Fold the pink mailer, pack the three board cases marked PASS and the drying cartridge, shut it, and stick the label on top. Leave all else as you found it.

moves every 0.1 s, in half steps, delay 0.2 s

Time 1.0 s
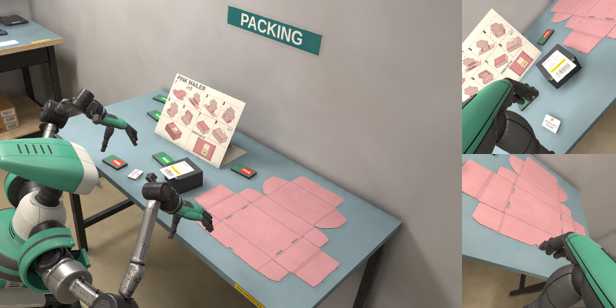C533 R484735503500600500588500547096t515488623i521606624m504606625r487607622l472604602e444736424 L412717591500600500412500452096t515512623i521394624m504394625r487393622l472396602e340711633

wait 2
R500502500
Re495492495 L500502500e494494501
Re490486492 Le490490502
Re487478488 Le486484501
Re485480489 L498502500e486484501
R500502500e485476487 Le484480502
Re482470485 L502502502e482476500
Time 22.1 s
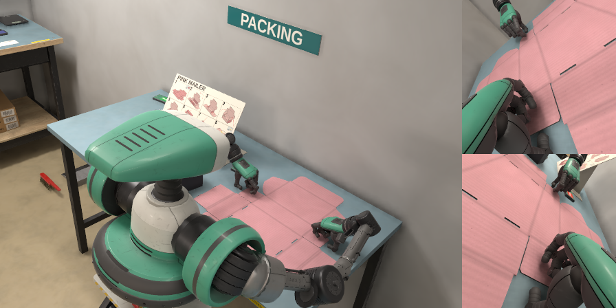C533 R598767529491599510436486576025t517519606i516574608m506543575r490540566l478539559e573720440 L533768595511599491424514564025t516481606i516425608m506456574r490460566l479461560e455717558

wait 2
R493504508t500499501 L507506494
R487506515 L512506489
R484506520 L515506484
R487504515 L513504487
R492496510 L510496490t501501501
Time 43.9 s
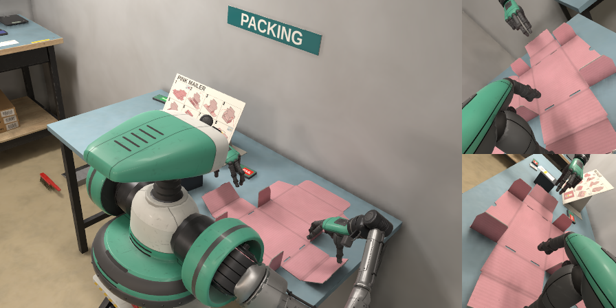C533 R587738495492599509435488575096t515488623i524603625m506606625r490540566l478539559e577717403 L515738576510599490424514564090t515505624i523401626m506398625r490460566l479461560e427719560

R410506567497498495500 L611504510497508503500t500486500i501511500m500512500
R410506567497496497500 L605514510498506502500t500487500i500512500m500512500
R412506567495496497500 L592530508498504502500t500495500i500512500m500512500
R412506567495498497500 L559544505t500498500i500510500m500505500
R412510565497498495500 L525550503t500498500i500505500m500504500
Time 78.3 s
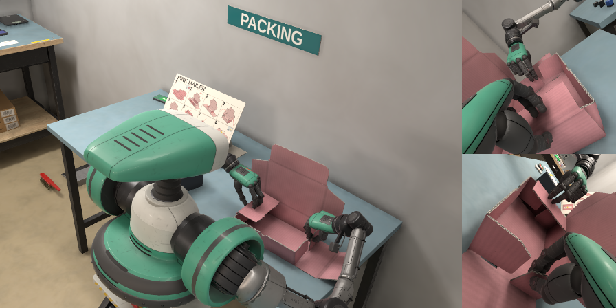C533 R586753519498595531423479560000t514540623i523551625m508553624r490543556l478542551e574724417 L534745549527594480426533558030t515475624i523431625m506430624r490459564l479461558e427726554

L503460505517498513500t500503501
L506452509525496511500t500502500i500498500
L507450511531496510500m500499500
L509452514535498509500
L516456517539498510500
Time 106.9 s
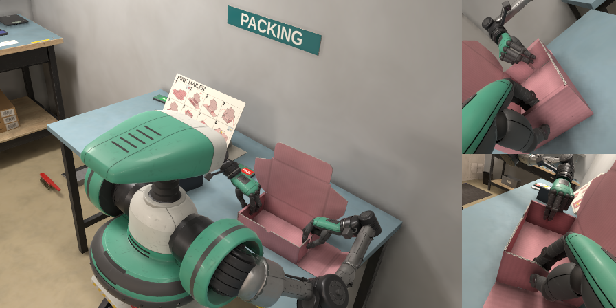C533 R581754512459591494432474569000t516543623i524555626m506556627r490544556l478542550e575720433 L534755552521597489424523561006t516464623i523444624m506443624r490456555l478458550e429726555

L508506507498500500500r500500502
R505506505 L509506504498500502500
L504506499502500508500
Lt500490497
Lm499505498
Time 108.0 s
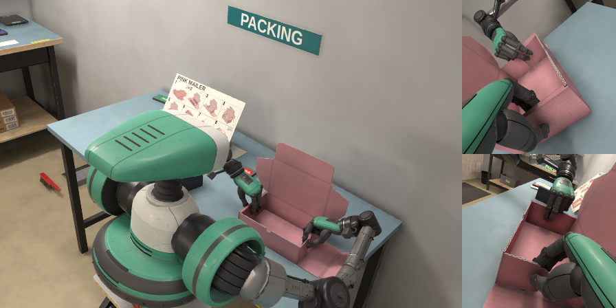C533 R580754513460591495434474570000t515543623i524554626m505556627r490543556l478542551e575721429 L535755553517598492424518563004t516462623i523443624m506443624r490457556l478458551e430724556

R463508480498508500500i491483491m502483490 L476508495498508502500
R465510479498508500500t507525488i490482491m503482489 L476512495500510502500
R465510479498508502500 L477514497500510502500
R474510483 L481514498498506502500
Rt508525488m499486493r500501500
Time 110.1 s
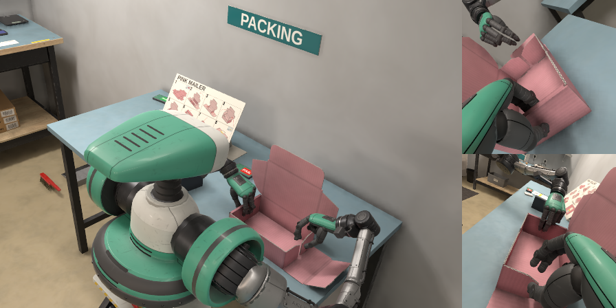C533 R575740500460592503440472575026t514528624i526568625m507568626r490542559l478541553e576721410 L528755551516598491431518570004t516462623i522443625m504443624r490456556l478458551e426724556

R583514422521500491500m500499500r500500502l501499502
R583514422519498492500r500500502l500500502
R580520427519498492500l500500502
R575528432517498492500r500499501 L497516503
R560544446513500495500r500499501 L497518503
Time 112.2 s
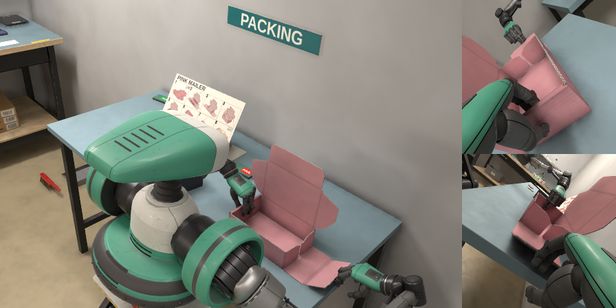C533 R604761474471591530435458564027t515525624i524569625m506565624r490541566l478539559e572721397 L528755551516598491431518570004t516462623i524443625m506443624r490456556l478458551e426724556

R455516547509498512500i501505501m500516505
R465526536512498518500i501508502m500520507
R513512495491500496500t500501500m500519507 L503504505500500500500
Ri500500501
Ri500498500
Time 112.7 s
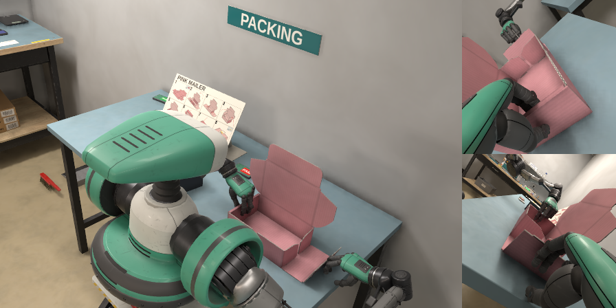C533 R595759483462585538440447559030t515525624i524569625m506570625r490541566l478539559e569726399 L527755551516598491431517570004t516464623i524445624m506445623r490457556l478458551e426723556

Rm500499500
Rm500498500
R500504502503498503500m500496499 L500510500
R501510504510496510500m500496499 L500518498
R495516513516496515500i500499500m500496499 L500522498
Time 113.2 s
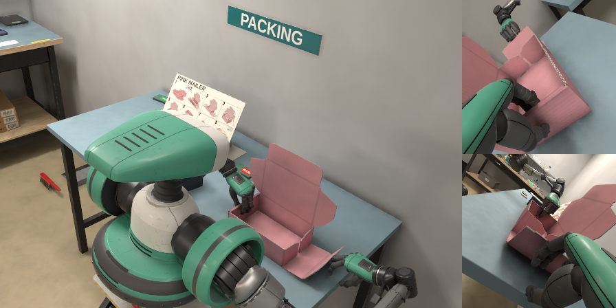C533 R599757480467588533437453562031t515526624i524569626m506575627r490541566l478539559e571723398 L527755553516598492430517570004t516462623i524444625m506444624r490457556l478458551e425723557

R485516526516498519500m500497499
R478512531516498517500
R478508529514498515500m500499500
R479504527513500513500m500499500
R479500525511500514500
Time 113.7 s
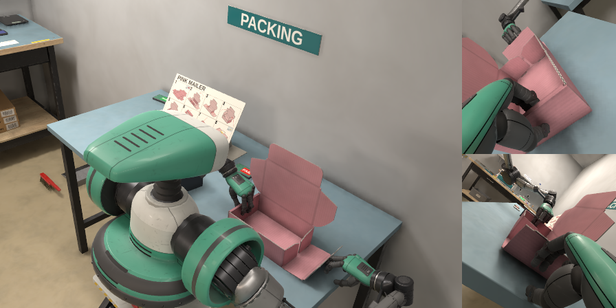C533 R596759484456579543442439554028t515526624i524568626m506569625r490541566l478539559e570728404 L527755552517598492430517570004t516462623i524444625m506444624r490456556l478458551e425723556

R477490526508500510500
R473476526
R474462528m500502500
R473458526e501494487
R473462526i500503500m500503501
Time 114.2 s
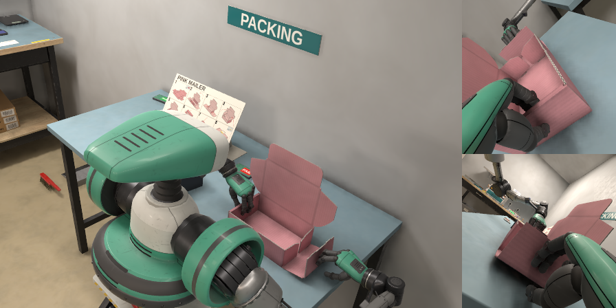C533 R590757491449571549449429549026t515526624i524568626m506566625r490541566l478539559e567732406 L527755552517598493431517570004t516462623i524444625m506444624r490456556l478458551e425723556

R472472529498500498500i501504500
R472480529497500497500i501505501
R472484529495500497500i501505501
R479488523495500497500
R489496515
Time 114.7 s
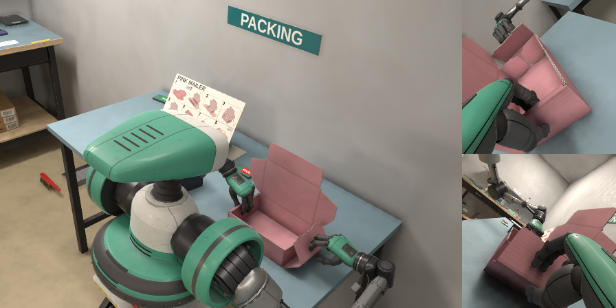C533 R584748497450572548447431549027t515526624i524567625m506568625r490541566l478539559e567731404 L527755552517598493430517570004t516462623i524444625m506444624r490456556l478458551e425723556

Rm501501500
hold
R500504502
R497502505
R483494516495500495500
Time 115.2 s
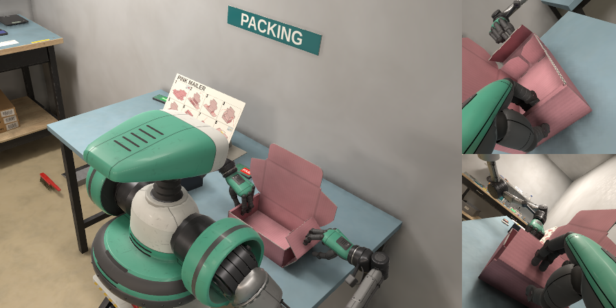C533 R581746500451573547447432550029t515526624i524570625m507569625r490541566l478539559e567731405 L527755552517598493431517570004t516462623i524444625m506444624r490456556l478458551e425723556

R465484528489502488500i500500501m500499500
R457482538482502484500
R460488540479502480500i500499500m499499500
R469498534479500478500
R475506528479500478500
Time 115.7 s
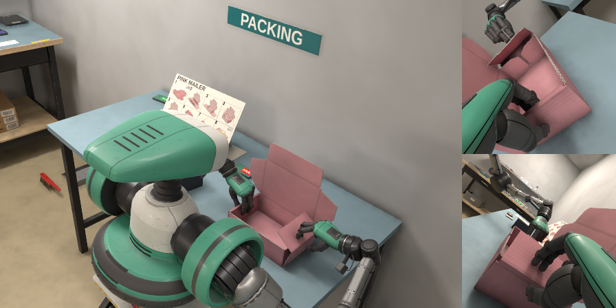C533 R574743505458581541442441556029t515526624i524570626m507569625r490541566l478539559e568730404 L527755553517598493430517570004t516462623i524444625m506444624r490456556l478458551e425723556

R482514520481500480500i500499500
R485522518482500482500i500498499
R489526515484500485500
R492526512487500488500m501502502
R497524507492500490500
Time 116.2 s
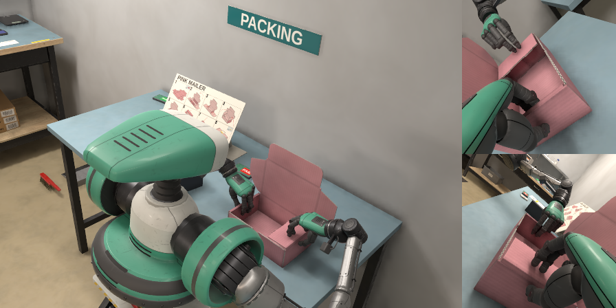C533 R569745510473593527433462564027t515526624i524568625m506567624r490541566l478539559e571727408 L527755552517598493430517570004t516462623i524444625m506444624r490456556l478458551e425723556

R497520505492500493500i500501501m501501501
R499514504495500497500
R501508504498500498500t501501500
Rm499499500
hold
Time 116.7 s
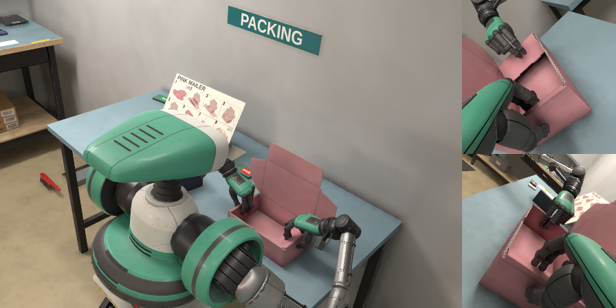C533 R568749511479596521431471566030t514524624i524569626m507570626r490541566l478539559e572726410 L527755552517598493431517570004t516462623i524444625m506444624r490456556l478458551e425723556

Rt501502500i500499500
R502510502498500500500t501509498i499495499m500495498
R502516502495500497500r500500498l501501499
R504518501l501501498
R506516499500500502500t500506499i500496499r500500498
R507514496506500507500t500507499r500500498l500500498
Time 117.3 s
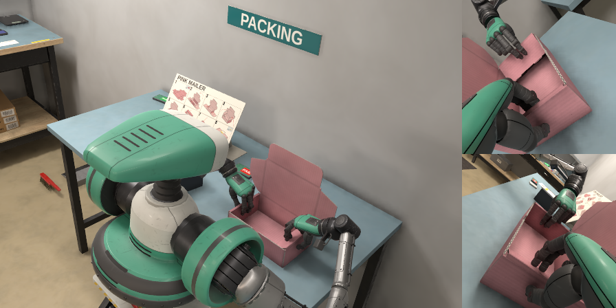C533 R569750510481596519431473567026t515526624i523567625m506567625r490541565l479539559e572726410 L527755552517598493431517570004t516462623i524444625m506444624r490456556l478458551e425723556

R509512496510500510500t500507499i500496499m500497500
R509510496510500510500t500507498i499496499m500496499
R507510496508500510500t500507499i499494499m500495499r500500499l500500499e495504489
R506512499506500507500t500507499i499494499m500495499
R506514499t501507498i499493498m499494498r500501499
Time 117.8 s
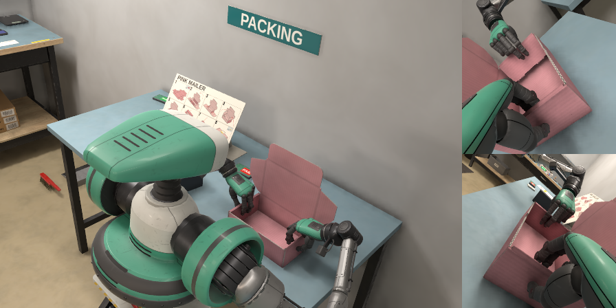C533 R570752509477594524432467565018t515532623i524565625m507565624r490541562l479539556e571727408 L527755552517598493431517570004t516462623i524444625m506444624r490456556l478458551e425723556

R506516499t501509498i499491498m499493498r500501499l500501499
Ri499490497m499492497r500501499
Rt501509497m500491497r500500499
Rt501510497i499489497l501500499
hold
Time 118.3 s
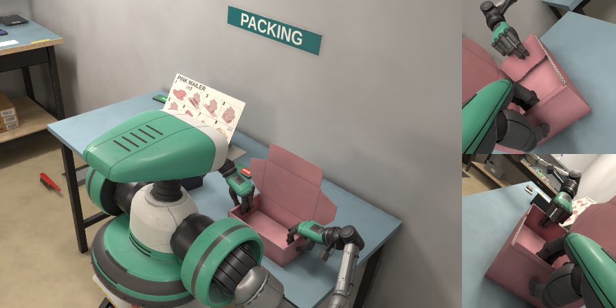C533 R570753509474593526433463564014t515535622i523564625m506564625r490542561l478540555e570728407 L527755553517598493430517570004t516462623i524444625m506444624r490456556l478458551e425723556

Rt501512496i498488496m499490496r499500499
R504514501
R504522501t501514496i498487496m499489496r500501498l500501499
R504530501498500500500r500501498l500501498
R502534502488500490500t502513496i499490497m500491497r500501497
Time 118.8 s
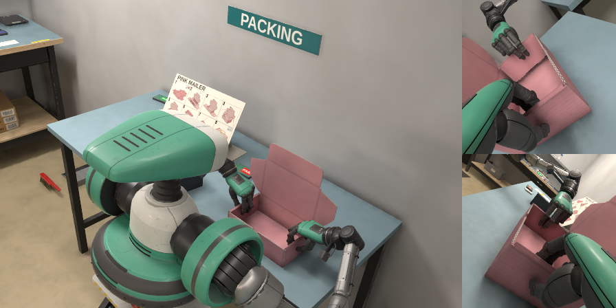C533 R570753509474593526433463564013t515535622i523563625m506564624r490541560l479540554e570728407 L527755553517598493431517570004t516462623i524444625m506444624r490456556l478458551e425723556

R501536504477500480500t502511497i499492498m500493498l500500498
R501538504470500476500t502509497r500500498
R501536504473500479500t501508498i499494498r500500499
R502528502489500496500t501507498m500496498
R505518497507500515500t501506498m500497499l500501500
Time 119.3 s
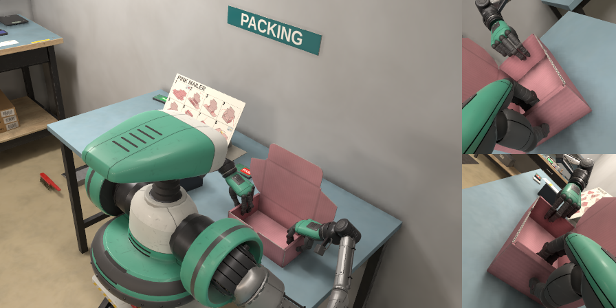C533 R570754509486597517429478567009t516537622i523561625m506561624r490543556l478541551e572725409 L527755552517598493430517570004t516462623i524444625m506444624r490456556l478458551e426723556

R507518496519500529500m500498499
R507524496521500530500
R507532496515502523500i500497499
R506538499t501507498
R504542501490502500500r500499499
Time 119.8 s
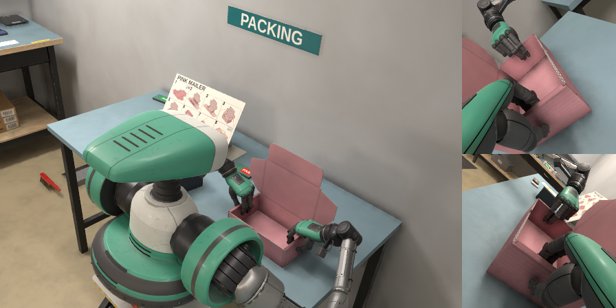C533 R570754509479595524431468564009t516536622i523560624m506560624r490544557l478542551e571727408 L527755552517598493430517570004t516462623i524444625m506443624r490456556l478458551e425723556

R502544502477502489500m499498499
R500544502471502482500
R499544504469502482500i499499500m500499500
R498540502472502486500
R500536502475502491500t500507499i500498500m500498500r500499499
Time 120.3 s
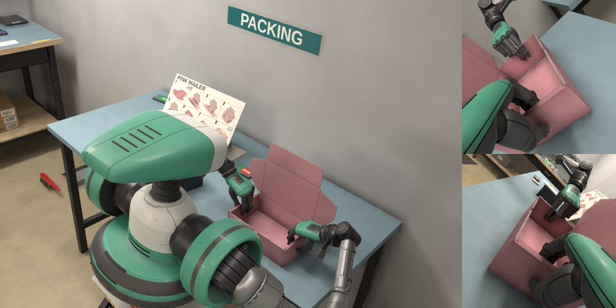C533 R571755509485597521429475566007t516537622i523558623m506559623r489545557l478542551e572726408 L527755552517598493430517570004t516462623i524444625m506444624r490456556l478458551e426723556

R502524500483500498500i500497500
R502512500491500504500
R502508500t500509497i500496499m500497499
hold
hold
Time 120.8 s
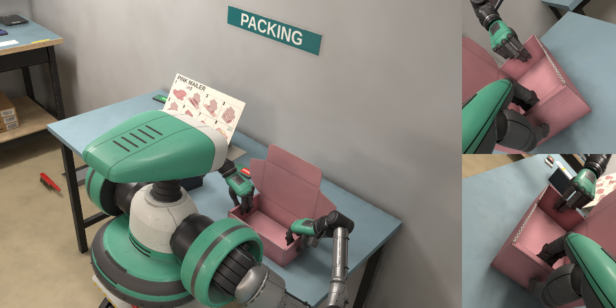C533 R571755509496600509428491569006t516537623i523558624m506558624r490544555l478542551e574724411 L527755552517598493431517570004t516462623i524444625m506444624r490457556l478458551e425723556

R502508500t501504499i499498500m500498500 L500518502t501486495i498506498m500506498
R502506500t501500500i499500500m500501500 L502514502t500501500i500501500m500501500
R502504500t500499500i500501500 L502510502i500499500m500499500
Rt500498500i500502500m500502500 L502506500t500501500i500499500m500498500
R502504500t500498500i500502500m500502500 L500506502t500501500i500498500m500498500
Rt500497500i500503500m500503500 Lt500502500i500497500m500497500
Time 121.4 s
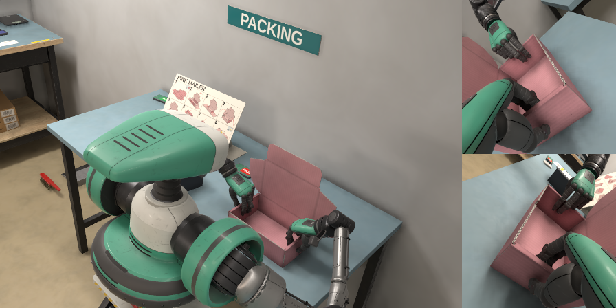C533 R571755509494600508428490569008t515536623i523558625m506559624r490544555l478542551e574724411 L527755552516598492431517570007t516465624i524443625m506443624r490457556l478458551e425723556

Rt500494500i500506500m500506500r500498504l501498502 Lt500509500i500492500m500492500r500502504l500501501
Rt500494501i501506500m500506501l500499502 Lt499509500i500492500r500502505l501503503
Rt500495501r500497509l500499504 Lm500494501r500502509l501502505
Rt500496501i500503501m500503501l500499503 Lt500502501r500501509
Rr500499507l502498504 Lr500500508l500500502e507512492
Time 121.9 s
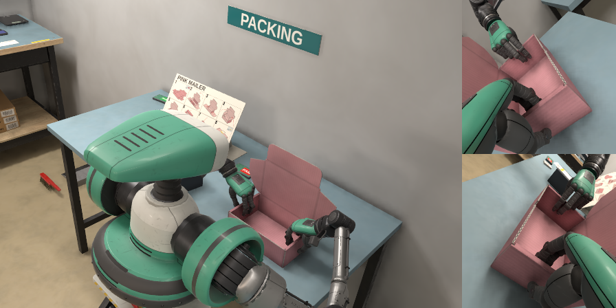C533 R571755509494600508429490569020t515530623i523565625m506565624r490542558l478541553e574724411 L527755552516598492431517570022t515472624i524435625m506435624r490458558l478460553e425723556

Rr500500508l501499503 Li500499500r500500507l500500502e512528481
Rr500500508l501499503 Lr500500508e518542471
Rr500501508 L502510498e524546468
Rr500502507l500500502 Lr500499507l500500502e523538472
hold
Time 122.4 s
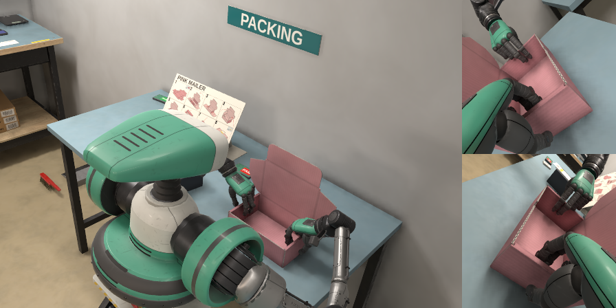C533 R571754509494599508429490569027t515526624i523568626m506568625r490539566l479539558e574724411 L527755553517598492430517570027t515474625i524432625m506433625r490461565l478461558e427727553

hold
Lr499498505
Rr500502504
hold
R500506500t500497501i500503500m500503501r500501503 L502508498t500502500i500498501m500498500
R503472497t500491501i500508500m500508501r499501503 L502474498t500508500i500493501m500492500r500498504
R507430492497500503500t500486500i500513500m500513500r499501502 L502434500t500513500i500487500m500487500r500498504
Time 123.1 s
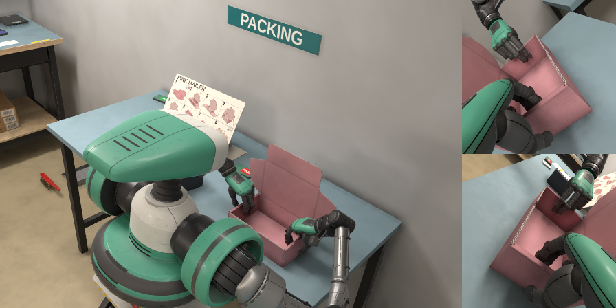C533 R571754509494599509429490569027t515526624i523568626m506568625r491540568l479539560e574724411 L527755553517598492430518569027t515474625i524432625m506433625r490461567l478461559e429732550

R524406470498504500500t500483500i500516500m500516500e523460483 L494418518499490504500t500516500i500484500m500484500r500499501
R537414445498510500500t500482500i500517500m500517500r500499497 L481434535499476504500t500517500i500483500m500483500r500499498
R549430426498514498500i500512500m500512500r500499497 L474460547497466505500t500514500i500487500m500487500r500500497
R551442423498514498500r500500498 L474474549499462504500
R537466447r500500498 L477482552499462504500r500500498
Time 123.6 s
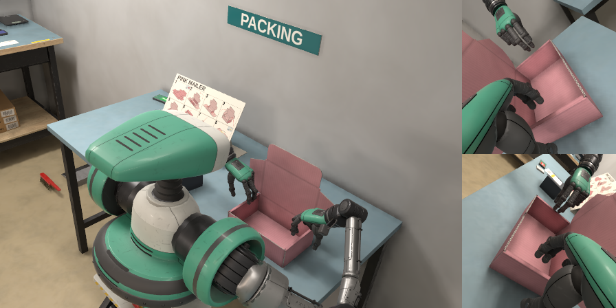C533 R576737502494600507432491573070t515504625i523589626m506589626r490540569l478539560e577717407 L525741557515599493423516562068t515494625i524411626m506412625r490459570l478461560e429728553

R518488478 L477482552499462504500r500501498
L475482555497462505500
L475482553499462504500
L479482554499462506500
L485482552499464506500
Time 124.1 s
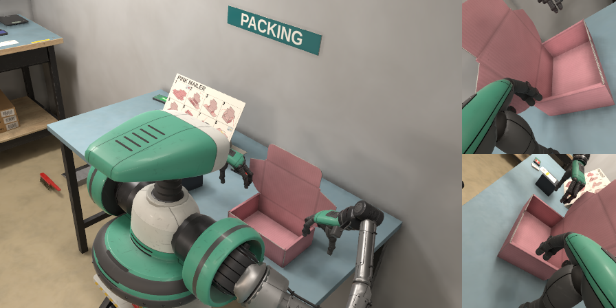C533 R582731493495600507435492576078t515500625i523593626m506593626r490540566l478539560e578712398 L519736570513599496406514533078t515500625i524407626m506407625r490460567l478461560e421724555

L490484556499464506500
L494486555499464506500
L496490538501476504500
L499494515500490502500
hold
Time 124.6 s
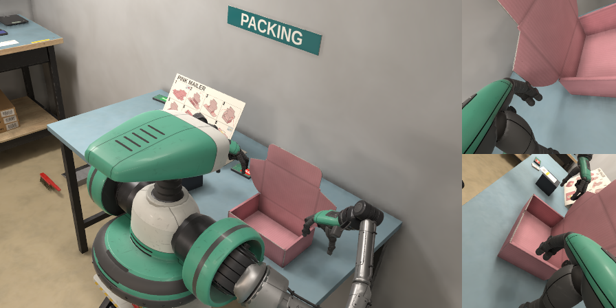C533 R582731493495600507435492576078t515500625i523593626m506593626r490540566l478539560e578712399 L515732584509600499400509502078t515500625i524407626m506407625r490460566l478461560e418721556

hold
hold
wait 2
R500498498 L499500496
R499498496 L499500494
hold
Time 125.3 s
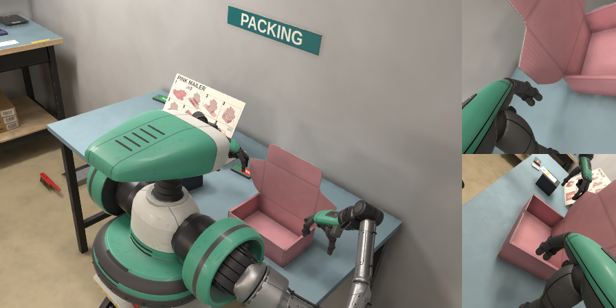C533 R582731493495600507435492576078t515500625i523593626m506593626r490540566l478539560e578712399 L515732585508600499400508500078t515500625i524407626m506407625r490460566l478461560e418720557

hold
R500500500
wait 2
B500503500
B500508500
B500514500
B500519500
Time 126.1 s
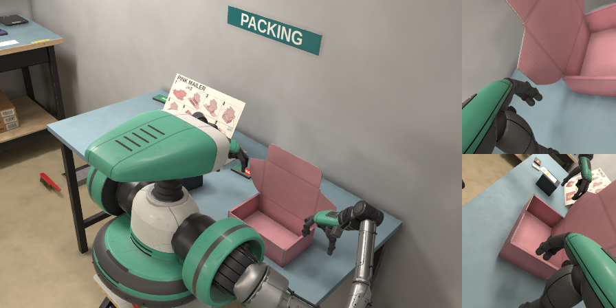C533 R582731492495600507435492576078t515500625i523593626m506593626r490540566l478539560e578712398 L515732584508600499400508500078t515500625i524407626m506407625r490460566l478461560e418720557

B500525500
B500531501
B499536501
B499541501
B499545500
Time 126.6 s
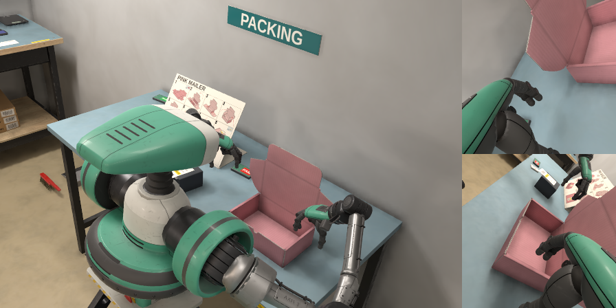C533 R575731500495600507435492576078t515500625i523593626m506593626r490540566l478539560e570712406 L508732591508600499400508500078t515500625i524407626m506407625r490460566l478461560e410720564

B500550501
B500553501
B500557502
B499560501
B499563501
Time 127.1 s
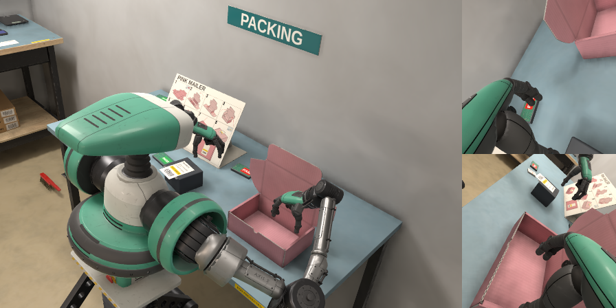C533 R558731516495600507435492576078t515500625i523593626m506593626r490540566l478539560e554712422 L491732608508600499400508500078t515500625i524407626m506407625r490460566l478461560e393720580

B499566501
B499567502
B499569502
B500569501
B500570501
